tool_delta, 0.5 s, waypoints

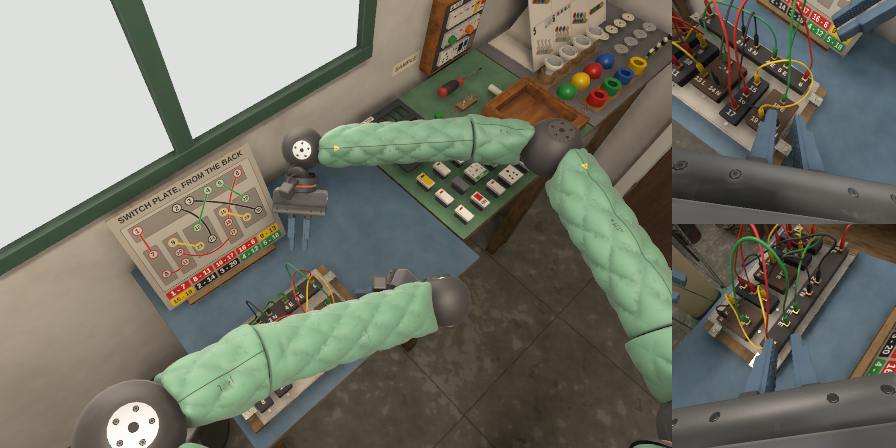R -65 885 480, -5 71 -70, -100 0 7, 17. L 63 882 354, -64 71 28, 41 0 91, 17. Base. Camera 1028, 2 86 52, 100 -2 0

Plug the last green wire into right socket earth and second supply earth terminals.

R526482432500485500500 L553423437500482499500 B500500500
